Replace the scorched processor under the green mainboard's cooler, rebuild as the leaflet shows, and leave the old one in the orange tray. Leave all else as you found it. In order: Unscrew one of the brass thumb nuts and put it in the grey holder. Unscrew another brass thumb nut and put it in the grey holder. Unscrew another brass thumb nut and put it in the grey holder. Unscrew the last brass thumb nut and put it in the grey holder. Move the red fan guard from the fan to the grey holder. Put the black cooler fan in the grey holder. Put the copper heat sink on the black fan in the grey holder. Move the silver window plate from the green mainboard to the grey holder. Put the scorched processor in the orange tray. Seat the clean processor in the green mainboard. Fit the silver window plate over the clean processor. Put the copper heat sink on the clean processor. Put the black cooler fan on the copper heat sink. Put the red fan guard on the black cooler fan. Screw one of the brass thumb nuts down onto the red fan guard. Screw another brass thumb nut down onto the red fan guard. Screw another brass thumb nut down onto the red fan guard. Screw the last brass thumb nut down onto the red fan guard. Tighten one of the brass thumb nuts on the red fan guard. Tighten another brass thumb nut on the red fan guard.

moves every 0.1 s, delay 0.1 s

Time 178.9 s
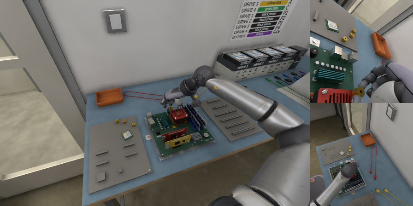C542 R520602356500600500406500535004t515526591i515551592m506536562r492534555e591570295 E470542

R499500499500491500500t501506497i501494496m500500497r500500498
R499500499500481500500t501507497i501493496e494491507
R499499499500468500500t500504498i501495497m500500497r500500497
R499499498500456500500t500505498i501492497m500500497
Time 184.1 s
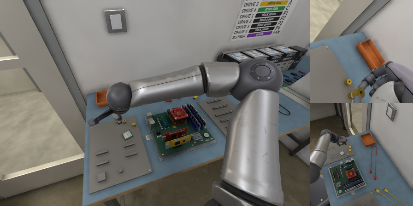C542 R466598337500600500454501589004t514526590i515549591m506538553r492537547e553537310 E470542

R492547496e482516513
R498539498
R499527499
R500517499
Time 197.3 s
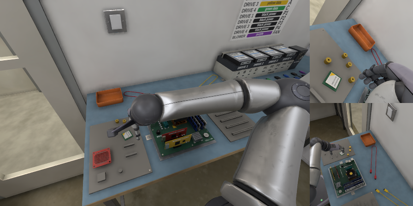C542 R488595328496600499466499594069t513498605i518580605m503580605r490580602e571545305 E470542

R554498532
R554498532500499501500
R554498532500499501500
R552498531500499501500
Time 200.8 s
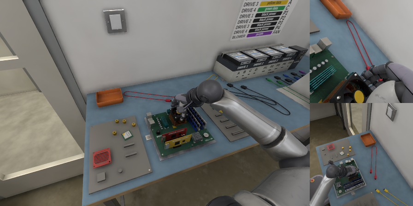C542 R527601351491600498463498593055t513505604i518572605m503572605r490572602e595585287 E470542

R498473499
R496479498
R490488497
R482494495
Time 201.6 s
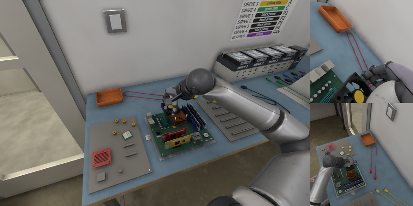C542 R515591348491600498463498593055t513505604i518572605m503572605r490572602e592573293 E470542

R438502483
R437501483
R437501483e454455523
R438501483
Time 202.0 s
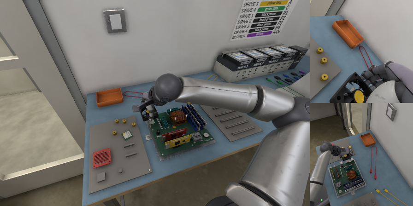C542 R493592342492600498464499593055t513505604i518572605m503572605r490572602e581554302 E470542

R438501482
R437501482
R437501482
R438502482
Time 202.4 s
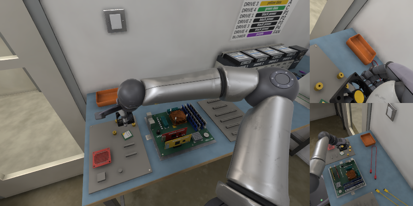C542 R471593336492600498464499593055t513505604i518572605m503572605r490572602e562540308 E470542

R441508483
R446517484
R461532489
R477543494e470515511
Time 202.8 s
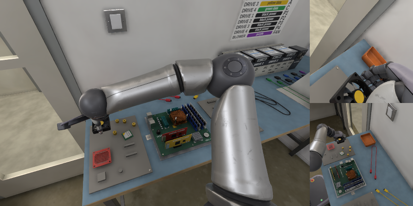C542 R451597330492600498464499593055t513505604i518572605m503572605r490572602e540534311 E470542

R492542497
R498534498
R500522499
R500514499
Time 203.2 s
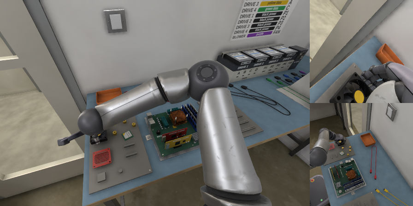C542 R447611329491600498464499593055t513505604i518572605m503572605r490572602e531540314 E470542

hold
hold
R500500499
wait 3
Rt500518499i499490500m500495500r500497500
Rt500506500i500497500m500498500r500499500
R500500499500499500500t500499500i500501500m500501500r500501500
Rt500498500i500502500m500502500r500502500
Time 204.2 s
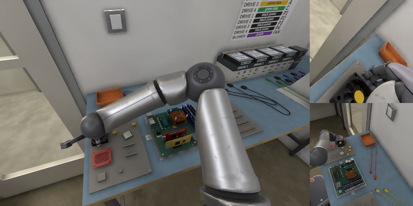C542 R447614330491600498463498593055t513504605i518573605m503572605r489572602e530541315 E470542

Rt500497500i500503500m500504500r500504500
R499498500t500497500i500504500m500505500r500505500
R499489500t500496500i500505500m500508500r500507500
R500477500500501500500i500504500
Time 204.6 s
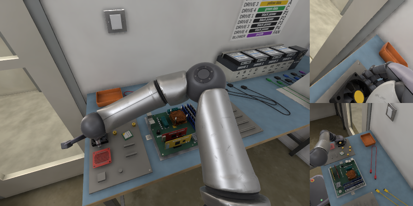C542 R448614330491600498463498593062t513501604i518576606m503575605r489575602e530541315 E470542

R503462500t500499500m500503500
R508453501
R524459505500500499500m500499500
R542473510
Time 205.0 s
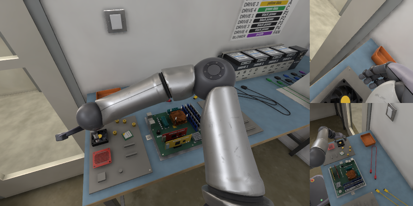C542 R449603330491600498463498593070t513498604i518580606m503581605r489580602e534537313 E470542

R556487514500500498500
R562494516500500498500
R563497516501500497500
R563498516e562527488
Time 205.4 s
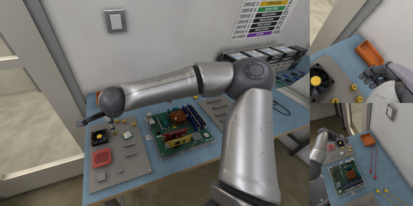C542 R466595335493600498463499593069t513498604i518580606m503580605r489581602e553537310 E470542

R563498516501500497500e560534485
R563498516
R563497516500500497500
R562497515500500497500
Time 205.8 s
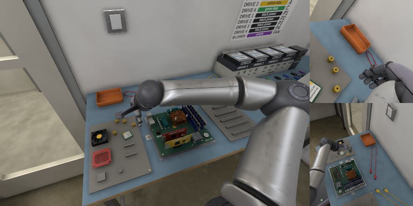C542 R489595341495600499463499593069t513498604i518580606m503580605r489581602e575548305 E470542

R562498516500500497500
R561498516501500497500
R556498515
R547499512500501497500
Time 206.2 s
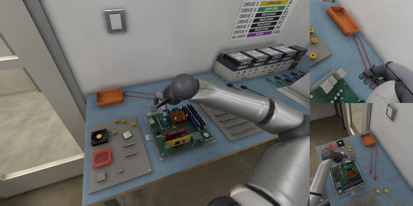C542 R511594347497600500463499593069t513498604i518580606m503580605r489581602e590566296 E470542

R534504509
R522511506e507519489
R512521503
R505528501
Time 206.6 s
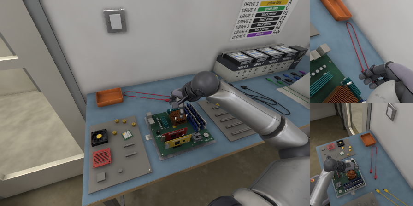C542 R525595350499600500463500593069t513498604i518580606m503580605r489581602e594579291 E470542

R500528500
R499523500
R499514500
hold
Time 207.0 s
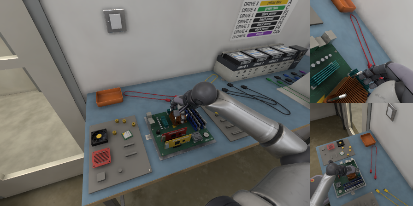C542 R527605351500600500464500593069t513498604i518580606m503580605r489581602e595583288 E470542

hold
hold
Rt500505500i500497500m500495500r500496500
Rt500506500i500496500r500495500
Ri500496500m500495500r500495500
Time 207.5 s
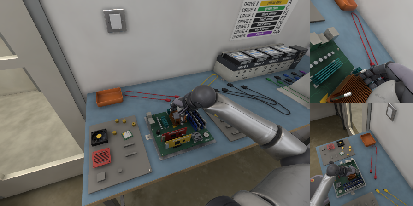C542 R527606351500600500464500593067t513499604i518579606m503579605r489580602e595583288 E470542

Rt500505500i500496500m500495500r500495500
Rt500505500i500496500m500495500r500495500
Rt500501500i500496500m500500501r500495500
R499499499t500507500i500498500m500499500
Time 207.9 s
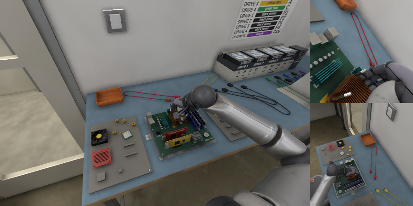C542 R527606351500600500464500593057t513504604i518575605m503574605r489573602e595583288 E470542

Rt500519499i500492500m500495499r500498500
Rt501530496i500486500m500492499r500497500
Rt501531495i499484499m500492499r500496500
Ri499483499m500490499
hold
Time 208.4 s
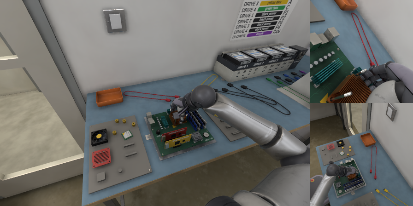C542 R527606351500600500464500593054t513506605i518574606m503573605r489573602e595583288 E470542

hold
R499496500
R499491500
R499484500
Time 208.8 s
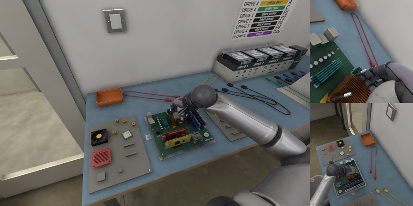C542 R527606351500600499464501593054t513506605i517574606m503573605r489572602e595583288 E470542

R499478499
R499473499
R499472499
R499472499
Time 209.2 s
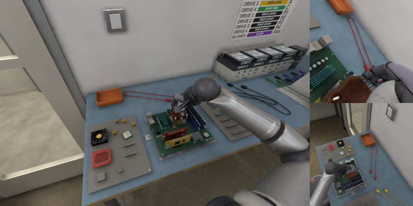C542 R527599351500600500463500593054t513506605i517573606m503573605r489572602e594581289 E470542

R499473499
R498476499
R496481499
R491488497t499530494i500483498
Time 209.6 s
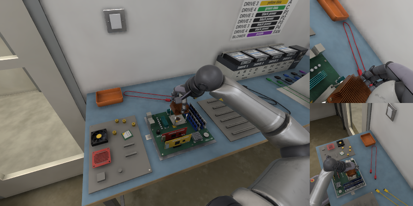C542 R526590350500600500464500593054t513506605i517573606m503573605r489572602e593577291 E470542

R484494495
R471498491
R459500488
R448500486
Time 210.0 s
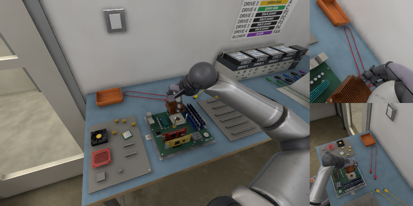C542 R520588349500600500464500593054t512506605i517573605m503573605r489573602e592572294 E470542

R442500484
R440500483
R439500483
R439500483
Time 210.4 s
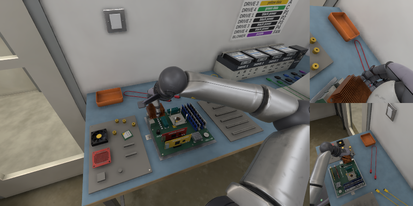C542 R500589343501600500464501593054t512506605i517573605m503573605r489573602e583556301 E470542

R439500483
R439500483
R439500483
R439500482
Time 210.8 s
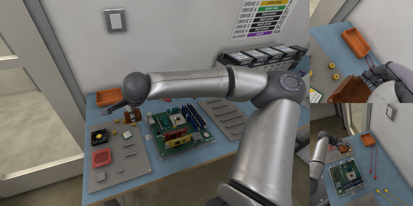C542 R478589338501600499464501593054t512506605i517573605m503573605r489573602e565541307 E470542

R439501482
R440503482
R443507484
R457521487
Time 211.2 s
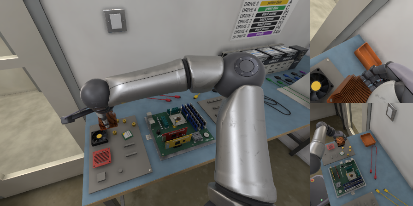C542 R457591332501600500464501593054t512506605i517573605m503573605r489573602e543534310 E470542

R473535491t502530495i500484499
R488538496e482514509
R496530498
R500520499
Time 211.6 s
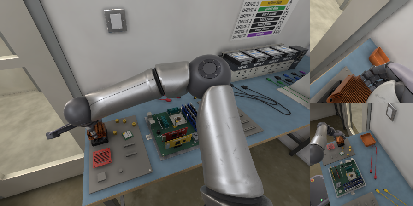C542 R447602329500600499464501593054t513506605i517573605m503573605r489572602e530535311 E470542

R501512499
hold
R500501499
hold
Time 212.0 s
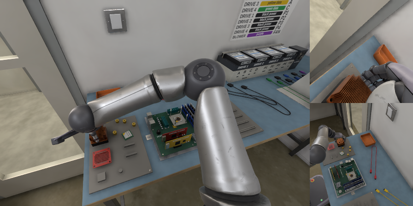C542 R448607329500600500464500593054t513506605i517573605m503573605r489572602e528538313 E470542

hold
Rt500523497i500488499m501493499r501497500
R500500499501499500500t500508500i500496500m500498500r500499500
Rt500499500i500501500m500501500r500501500
Rt500498500i500502500m500502500r500502500
Rt500497500i500503500m500503500r500504500
R500498499t500496500i500504500m500504500r500505500
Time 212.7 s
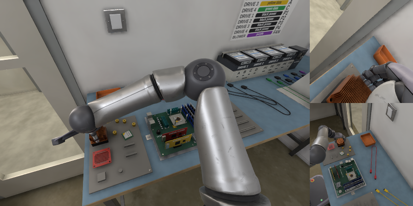C542 R448607330500600500463500593058t513504605i517575605m503575605r489574602e528538313 E470542

R499489499t500493500i500507500m500506500r500506500
R500480499t500495500i500503500m500504500
R501473499500501500500t500498500
R504473500500502500500t500501500
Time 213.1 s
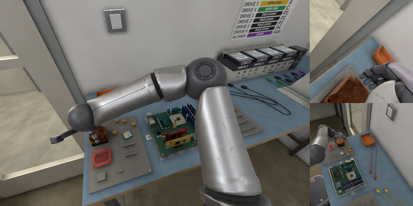C542 R448604329500600500463500593071t513497605i517581605m503580605r489580602e529537312 E470542

R510480502500509500500
R517488504500518500500
R530494507500531500500
R541496511500542500500
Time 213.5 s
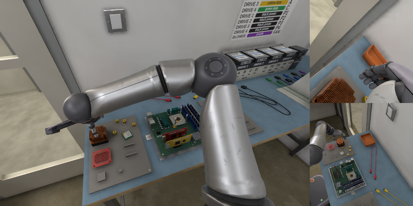C542 R451597330500600500472500596069t513498605i517580605m503580605r489581602e531534310 E470542

R552496513500551500500
R557496515500556499500
R560496515500558499500
R561496516500559499500
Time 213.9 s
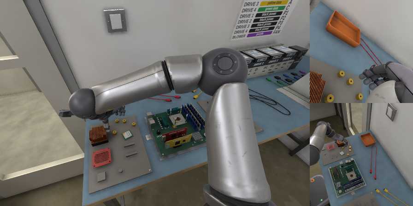C542 R467595335499600500529500596069t513498605i517580605m503580605r489581602e534531308 E470542

R561496516500559499500
R561497515500560499500e511496497
R561497515500560499500e509491492
R560497515500560499500e506488490
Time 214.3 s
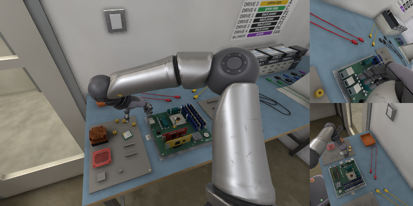C542 R489594341499600500585501553069t513498605i517580605m503580605r489581602e539530308 E470542

R556499514500561499500e504493494
R550500513500562499500e501497498
R546502512500563499500e505505503
R543502512500562499500e511510507
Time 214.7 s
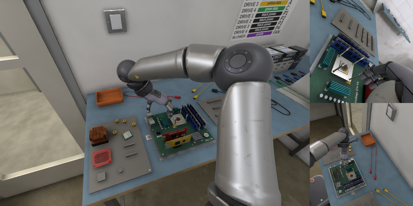C542 R509595346500600500598500480069t513498605i517580605m503580605r489581602e541528306 E470542

R541503511500559500500e518515509
R538503510500555500500
R531503507500544499500
R522502504500532499500
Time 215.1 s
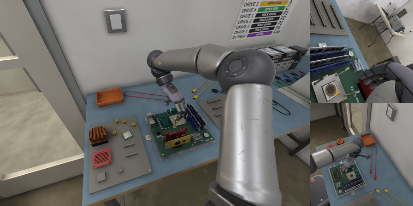C542 R524596350499600500558500419069t513498605i517580605m503580605r489581602e546532308 E470542

R512501502500518499500e512507502
Re508505501
hold
R499499499
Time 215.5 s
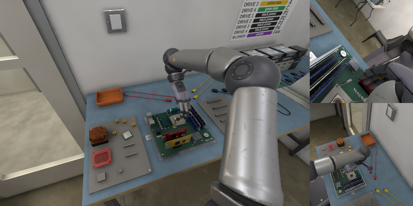C542 R530596352500600500532500405069t513498605i517580605m503580605r489581602e551535309 E470542

hold
Rt500503500i500496500m500496500r500497500
R499504499t500504500i500495500m500495500r500496500
R499509499t500504500i500495500r500496500
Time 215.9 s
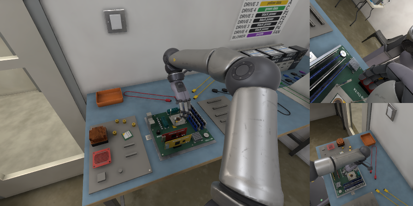C542 R530596352500600500532500405065t513500605i517578605m503578605r489579602e551535309 E470542

R499513499t499504500i500495500m500495500r500496500
R499514498t499504500i500496500m500495500r500496500
R500514498t500504500i500497500r500496500
R500514499t500500499i500499500m500499500
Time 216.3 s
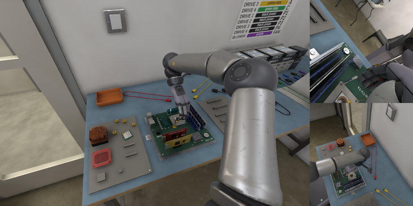C542 R530601351500600500532500405055t512505605i517572605m503572605r489574602e551537310 E470542

R500514499t500507500i500495500m500498500
R499514499t500502500i500499500m500499500
R499513499t500501500
R499512499i500502500
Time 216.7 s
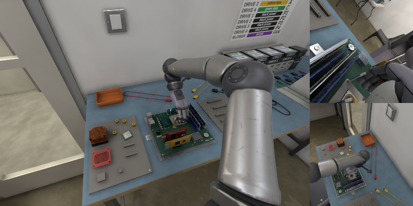C542 R530606351500600500532500405049t513509605i517569605m503571606r489572602e551538311 E470542

R499511499m500501500
R499508499
R500504499
hold
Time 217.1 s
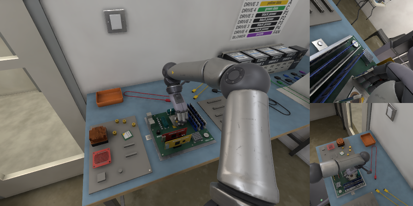C542 R530610351500600500532499405051t513508604i517571605m503571605r489572602e551540312 E470542

R500501499
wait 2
Rt500506500i500495500r500495500
hold
Ri500495500r500495500
Rt500505500i500495500r500495500
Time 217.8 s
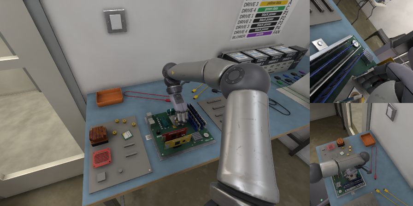C542 R530610352500600500532500405048t512510604i517569605m503572605r489569602e551540312 E470542

Rt500499500i500495500r500495500
Ri500498500r500494500
Rt501505500i500497500m500498500r500499500
Rt501512499i500494499m500496499
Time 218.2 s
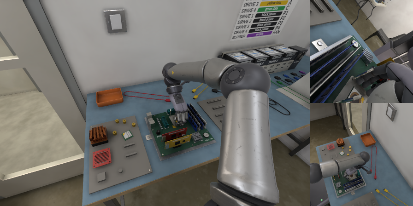C542 R530610352500600500532500405047t512510604i517567605m503572605r489563602e551540313 E470542

Rt501516498i500492499m500495499
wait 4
R499500499
hold
hold
R499499499
hold
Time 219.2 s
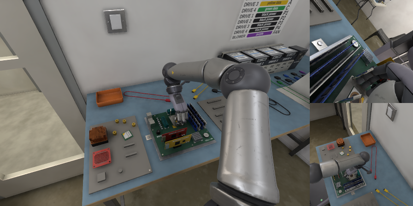C542 R530610351500600500532500405045t512511604i517567605m503570605r489563602e551540312 E470542

R500497499
R500495499
R500491499
R499487499
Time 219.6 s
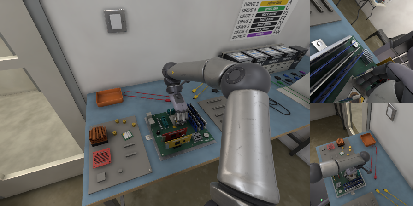C542 R530610351500600500532500405045t512511604i517567605m503570605r489563602e551540312 E470542

R499482499
R499479499
R500477499
R500476499
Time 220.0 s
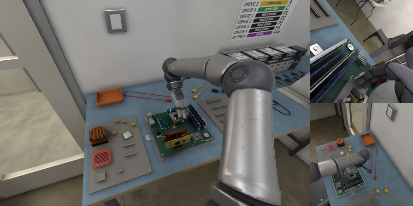C542 R530604351500600500532500405045t512511604i518567605m503570605r489563602e551538311 E470542

R500476499
R499477498
R498480498
R497483497
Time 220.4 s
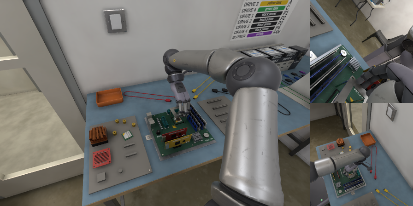C542 R530596351500600500532500405045t512511604i518567605m503570605r489563602e551535309 E470542

R493489494
R487494490
R477498482
R467500476
